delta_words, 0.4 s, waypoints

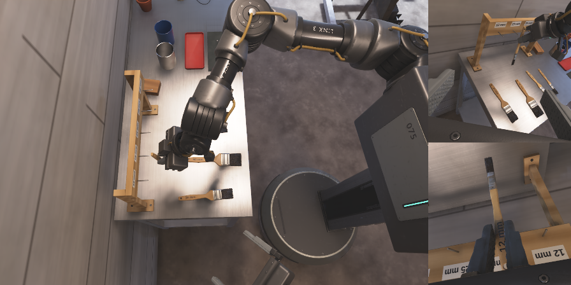R -159 805 243, -56 83 -1, 3 0 -100, 14. L 37 681 -27, -67 47 57, 60 -12 79, 110. Camera 1052, -1 94 34, 100 1 0

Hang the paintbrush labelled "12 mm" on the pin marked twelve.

R left 3 down 24 near 36 tipleft 8 close 14 L right 0
